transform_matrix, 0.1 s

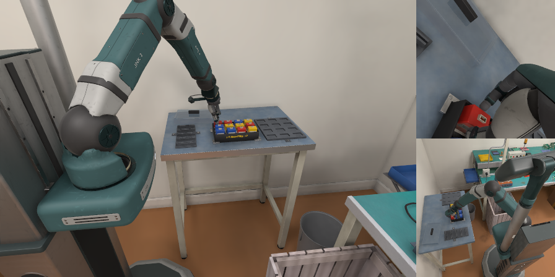R 384 515 59, 20 -15 -97, 22 97 -10, 16, tips 15 24 125, 15 68 126, 7 43 69. Base. Camera 280 -421 497, 5 87 -49, 100 -8 -3
matrix: -0.955 0.218 0.201 0.384 0.190 0.970 -0.150 0.515 -0.228 -0.105 -0.968 0.059; gripper: 0.016; thumb: 0.015 0.024 0.125; index: 0.015 0.068 0.126; middle: 0.007 0.043 0.069
base: 0.000 0.000 0.000

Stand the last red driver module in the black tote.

matrix: -0.969 0.201 0.145 0.382 0.162 0.957 -0.243 0.517 -0.187 -0.212 -0.959 0.067; middle: 0.007 0.043 0.071
